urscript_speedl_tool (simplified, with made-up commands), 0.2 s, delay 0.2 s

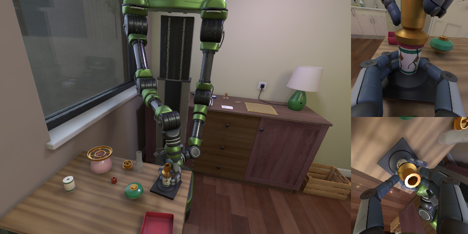R -2 534 627, -15 96 23, -54 -28 79, 42, tips 0 -30 145, 12 29 147, -12 29 146. L -4 619 634, -32 16 -94, -95 1 32, 33, tips 0 24 144, 12 -26 146, -12 -25 146. Base. Camera 1420, 2 41 91, 100 -6 0

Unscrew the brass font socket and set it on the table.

right: speedl(in_tool([-0.004, 0.004, -0.004, 0.00, 0.17, -0.61]), a=5)
right: rq_move(232)
right: set_thumb([0.000, -0.011, -0.004])
right: set_index([0.000, 0.018, -0.002])
right: set_middle([0.000, 0.019, -0.004])
left: speedl(in_tool([0.000, 0.000, 0.000, 0.00, 0.00, 0.00]), a=5)
left: rq_move(219)
left: set_thumb([0.000, 0.000, 0.000])
left: set_index([0.000, 0.000, 0.000])
left: set_middle([0.000, 0.000, 0.000])
set_base([0.000, 0.000, 0.00])
